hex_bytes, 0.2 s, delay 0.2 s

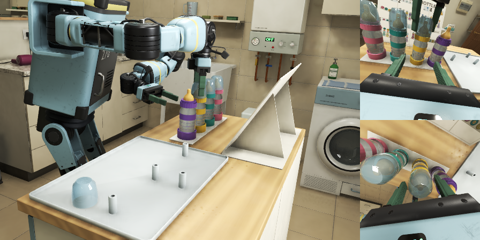R 80 255 1154, -1 100 -1, 16 -1 -99, 72. L -27 313 1218, 84 17 -52, -53 1 -85, 74. Base. Camera 416, 1 31 95, 100 -5 0

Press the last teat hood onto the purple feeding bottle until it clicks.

7678D26CD8008087E4598800800800800800800542800800800
